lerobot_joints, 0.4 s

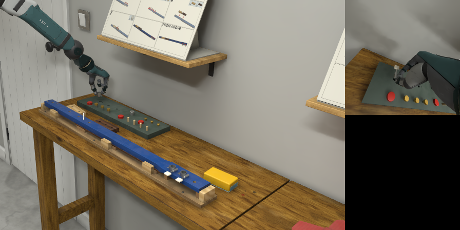R joints -84 55 78 9 13, 115 703 936, -13 4 -99, 29 96 0, 4, tips 15 35 124, 15 62 125, 6 45 63. Torso joints 709. Base. Camera 1471 -263 1547, -63 67 -39, 71 70 5
{"j1.pos": -83.7, "j2.pos": 55.1, "j3.pos": 77.9, "j4.pos": 9.4, "j5.pos": 13.0, "grip.pos": 4, "thumb_x.pos": 15.3, "thumb_y.pos": 34.5, "thumb_z.pos": 123.9, "index_x.pos": 15.3, "index_y.pos": 62.1, "index_z.pos": 125.2, "middle_x.pos": 6.5, "middle_y.pos": 44.7, "middle_z.pos": 62.8, "t1.pos": 709.1, "forward.pos": 0.0, "left.pos": 0.0, "turn_left.pos": 0.0}

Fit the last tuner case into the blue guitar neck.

{"j1.pos": -81.9, "j2.pos": 43.0, "j3.pos": 98.9, "j4.pos": 0.4, "j5.pos": 13.0, "grip.pos": 0, "thumb_x.pos": 17.3, "thumb_y.pos": 52.3, "thumb_z.pos": 117.5, "index_x.pos": 17.9, "index_y.pos": 45.5, "index_z.pos": 119.6, "middle_x.pos": 6.4, "middle_y.pos": 44.7, "middle_z.pos": 62.7, "t1.pos": 709.1, "forward.pos": -0.1, "left.pos": 0.0, "turn_left.pos": 0.0}
